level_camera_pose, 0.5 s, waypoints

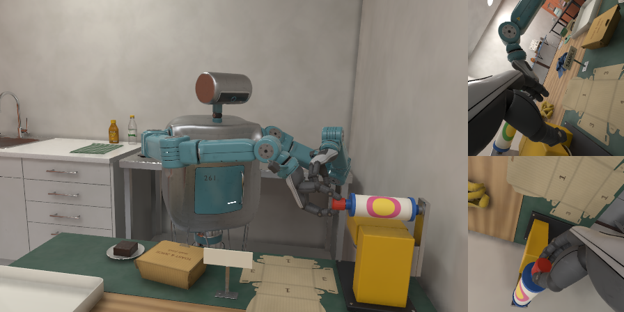R 265 281 850, 89 10 -45, 4 95 30, 23, tips 15 27 124, 22 65 125, 4 66 124. L 285 306 1062, 7 90 -42, 64 29 72, 70, tips 15 -4 124, 21 -89 126, 4 -89 125. Base. Camera 545, 1 19 98, 100 -3 0
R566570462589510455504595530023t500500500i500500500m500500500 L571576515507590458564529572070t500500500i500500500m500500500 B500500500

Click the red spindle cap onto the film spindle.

R570570462589510455504595530008t502526491i499483494m500490496 L572577515506591458563529572070
